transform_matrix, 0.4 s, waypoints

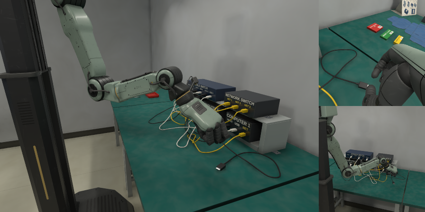R 524 -436 907, 31 14 -94, 32 -95 -4, 9, tips 22 36 129, 23 76 131, 8 53 89, -13 48 80. Base. Camera 181 -923 1211, 28 91 -30, 95 -30 -2
matrix: 0.893 0.321 0.315 0.524 0.289 -0.946 0.145 -0.436 0.344 -0.038 -0.938 0.907; gripper: 0.009; thumb: 0.022 0.036 0.129; index: 0.023 0.076 0.131; middle: 0.008 0.053 0.089; ring: -0.013 0.048 0.080
base: 0.000 0.000 0.000

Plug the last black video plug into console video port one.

matrix: 0.886 0.343 0.311 0.529 0.312 -0.939 0.146 -0.471 0.342 -0.033 -0.939 0.833; thumb: 0.022 0.035 0.129; index: 0.023 0.077 0.131; middle: 0.007 0.052 0.090
